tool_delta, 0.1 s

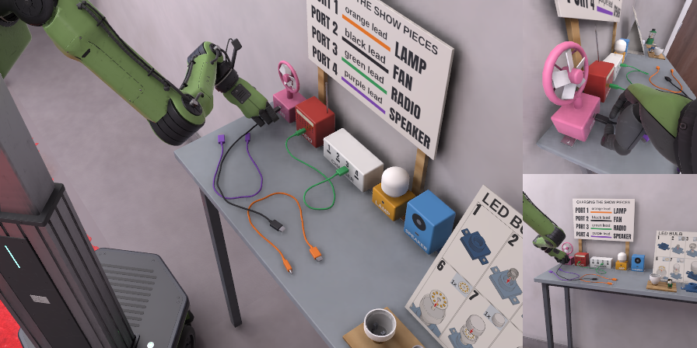R -69 1105 1203, 38 89 26, 55 0 -83, 5, tips 18 32 106, 18 61 108, 7 44 72, -10 41 64. Base. Camera 1127, -6 74 67, 100 8 0

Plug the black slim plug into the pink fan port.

R497501505500498500495t500504500i501496500m499499502r500499503 B500500500
